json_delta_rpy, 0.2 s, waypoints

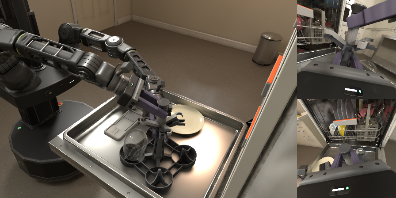R 848 -95 237, 80 36 -48, 41 -91 0, 28. L 848 -100 138, 63 -77 -11, -77 -64 0, 30. Camera 1095 -576 688, -43 67 -60, 83 56 4

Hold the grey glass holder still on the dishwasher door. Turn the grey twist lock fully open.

{"right": {"position": {"x": -0.4, "y": 0.8, "z": 0.0}, "rotation": {"roll": 0.6, "pitch": 0.1, "yaw": 12.0}, "grip": 0.17}, "left": {"position": {"x": 0.0, "y": -0.3, "z": -0.1}, "rotation": {"roll": 0.1, "pitch": 0.3, "yaw": 0.0}, "grip": 0.09}}
